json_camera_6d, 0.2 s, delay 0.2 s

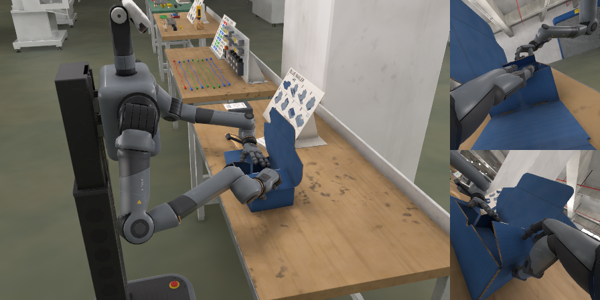R 161 135 1489, 29 50 82, 53 -80 30, 44, tips 17 5 124, 27 88 125, 6 44 75, -13 40 66. L 99 92 1734, -13 98 -17, -39 11 91, 48, tips 71 -87 86, 34 -146 92, 6 -157 97, -22 -148 93. Base. Camera 907, -1 -89 -46
{"right": {"position": [0.161, 0.135, 1.489], "rotation": [-0.801, -0.344, 0.490, 0.526, -0.795, 0.302], "gripper": 0.044, "thumb": [0.017, 0.005, 0.124], "index": [0.027, 0.088, 0.125], "middle": [0.006, 0.044, 0.075], "ring": [-0.013, 0.040, 0.066]}, "left": {"position": [0.099, 0.092, 1.734], "rotation": [-0.913, -0.182, -0.366, -0.388, 0.111, 0.915], "gripper": 0.048, "thumb": [0.071, -0.087, 0.086], "index": [0.034, -0.146, 0.092], "middle": [0.006, -0.157, 0.097], "ring": [-0.022, -0.148, 0.093]}, "base": [0.000, 0.000, 0.000]}

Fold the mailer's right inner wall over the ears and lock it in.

{"right": {"position": [0.160, 0.138, 1.499], "rotation": [-0.875, -0.207, 0.437, 0.422, -0.771, 0.478], "gripper": 0.004, "thumb": [0.018, 0.031, 0.121], "index": [0.025, 0.062, 0.122], "middle": [0.006, 0.044, 0.071], "ring": [-0.013, 0.040, 0.064]}, "left": {"position": [0.096, 0.102, 1.740], "rotation": [-0.905, -0.199, -0.376, -0.400, 0.099, 0.911], "gripper": 0.053, "thumb": [0.075, -0.082, 0.089], "index": [0.034, -0.146, 0.092], "middle": [0.006, -0.157, 0.097], "ring": [-0.022, -0.145, 0.096]}, "base": [0.000, 0.000, 0.000]}
